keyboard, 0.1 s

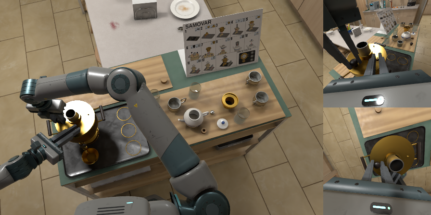R -436 1063 426, 0 100 0, 100 0 -9, 24. L -363 1066 385, 56 43 71, 79 0 -62, 11. Base. Camera 1294, 0 91 41, 100 0 0

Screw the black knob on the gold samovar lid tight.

R> s1 e11 x6 L> x11
